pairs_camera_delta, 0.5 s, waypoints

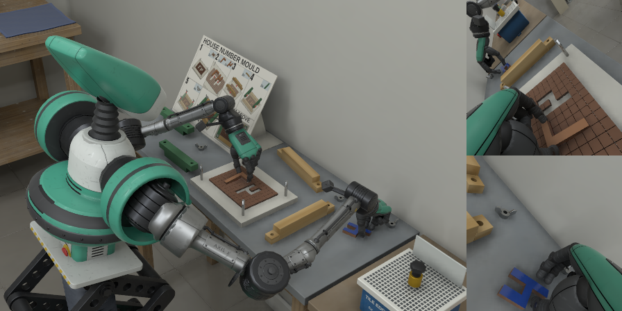R 366 202 1659, 3 81 58, 58 -49 65, 25, tips 15 27 125, 24 67 126, 6 67 126, -10 40 66, -21 39 59. L 33 57 1834, 5 82 57, -59 -44 67, 22, tips 15 -21 124, 15 -71 125, 6 -45 63, -10 -43 56, -22 -41 51. Base. Camera 1089, 0 -84 -55

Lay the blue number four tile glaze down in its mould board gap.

R: position x=-1 y=+1 z=+1 rotation rx=+0.0 ry=+0.0 rz=+0.1 grip=-17 thumb thumb_x=+0 thumb_y=+8 thumb_z=+0 index index_x=+0 index_y=-10 index_z=+0 middle middle_x=+1 middle_y=-10 middle_z=+0 ring ring_x=+0 ring_y=+0 ring_z=+0 little little_x=+0 little_y=+0 little_z=+0 | L: position x=+1 y=+0 z=+0 grip=+2 thumb thumb_x=+0 thumb_y=+2 thumb_z=+0 index index_x=+0 index_y=-2 index_z=+0 middle middle_x=+0 middle_y=+1 middle_z=+0 ring ring_x=+0 ring_y=+0 ring_z=+0 little little_x=+0 little_y=+0 little_z=+0 | base forward=+0 left=+0 turn_left=+0.0
